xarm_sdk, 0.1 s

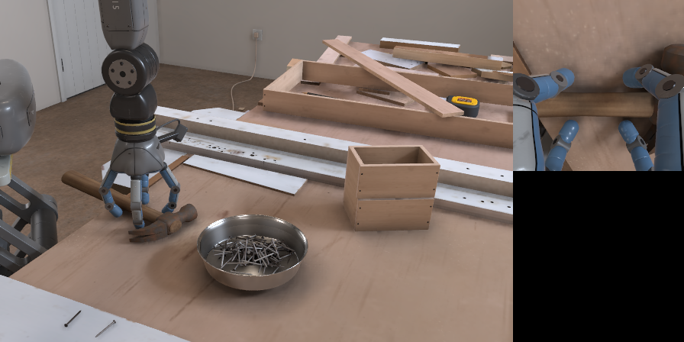R 273 -107 16, -1 1 -100, -27 -96 0, 62, tips 0 -37 124, 37 0 123, 0 38 123, -37 0 123. Camera 175 -863 442, 32 84 -43, 94 -35 2
arm.set_servo_cartesian([272.9, -107.0, 15.7, -179.8, 0.4, -15.6])
arm.set_gripper_position(415)
arm.move_thumb(0.0, -37.3, 123.6)
arm.move_index(37.2, 0.0, 123.3)
arm.move_middle(0.0, 37.6, 122.7)
arm.move_ring(-37.3, 0.0, 123.1)

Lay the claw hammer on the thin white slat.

arm.set_servo_cartesian([272.9, -107.0, 15.8, -179.7, 0.3, -15.6])
arm.set_gripper_position(353)
arm.move_thumb(0.0, -31.4, 123.6)
arm.move_index(32.2, 0.0, 123.3)
arm.move_middle(0.0, 33.6, 123.7)
arm.move_ring(-32.3, 0.0, 123.1)
